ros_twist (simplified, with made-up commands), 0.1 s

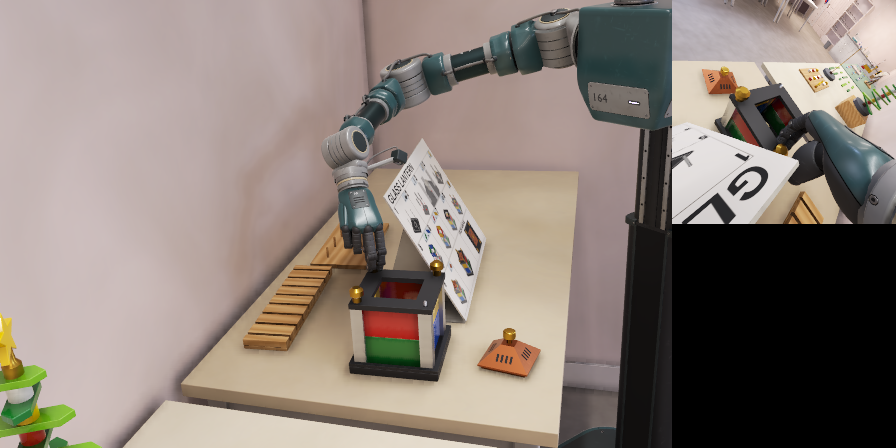R 578 -143 160, 0 0 -100, 36 93 0, 20, tips 13 30 124, 24 66 125, 6 65 124, -10 41 57, -22 40 52. Base. Camera 1222 892 714, -45 -81 -36, -85 51 -9

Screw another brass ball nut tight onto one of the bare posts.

twist: {linear: {x: -0.003, y: 0.002, z: -0.002}, angular: {x: 0.00, y: 0.01, z: 1.85}}
gripper: {position: 0.023}
thumb: {thumb_x: -0.002, thumb_y: -0.022, thumb_z: 0.001}
index: {index_x: 0.001, index_y: 0.020, index_z: 0.001}
middle: {middle_x: 0.000, middle_y: 0.022, middle_z: 0.000}
ring: {ring_x: 0.000, ring_y: 0.000, ring_z: 0.000}
little: {little_x: 0.000, little_y: 0.000, little_z: 0.000}
cmd_vel: {linear: {x: 0.000, y: 0.000}, angular: {z: 0.00}}
